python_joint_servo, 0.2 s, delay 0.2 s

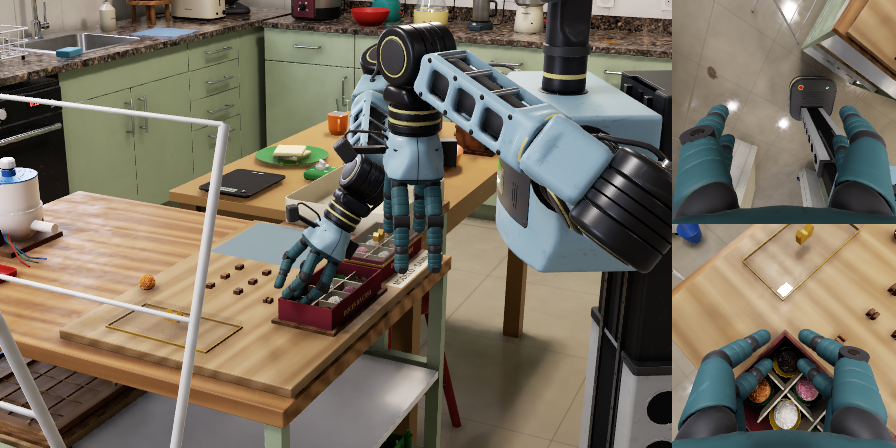R joints 101 53 -126 135 -143 58 -4, 438 -137 73, 55 15 -82, 27 -96 0, 28, tips 18 -21 131, 19 23 132, -19 23 131, -19 -21 131. L joints 149 79 -113 132 -58 108 -34, 302 279 313, 0 0 -100, 0 -100 0, 112, tips 19 66 131, 19 -66 131, -19 -66 131, -19 66 131. Torso joints 733. Base. Camera 447 1339 708, -5 -94 -33, -100 5 0
right.servo_j([1.769, 0.928, -2.192, 2.356, -2.494, 1.015, -0.076])
right.gripper.move(0.028)
right.move_thumb(0.018, -0.021, 0.131)
right.move_index(0.019, 0.023, 0.132)
right.move_middle(-0.019, 0.023, 0.131)
right.move_ring(-0.019, -0.021, 0.131)
left.servo_j([2.599, 1.376, -1.973, 2.295, -1.011, 1.893, -0.597])
left.gripper.move(0.112)
left.move_thumb(0.019, 0.066, 0.131)
left.move_index(0.019, -0.066, 0.131)
left.move_middle(-0.019, -0.066, 0.131)
left.move_ring(-0.019, 0.066, 0.131)
torso.move(0.733)
base.move(0.000, 0.000, 0.000)

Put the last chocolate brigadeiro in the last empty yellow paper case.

right.servo_j([1.865, 0.980, -2.156, 2.308, -2.322, 0.985, -0.210])
right.gripper.move(0.029)
right.move_index(0.019, 0.022, 0.131)
right.move_middle(-0.019, 0.025, 0.131)
right.move_ring(-0.019, -0.022, 0.131)
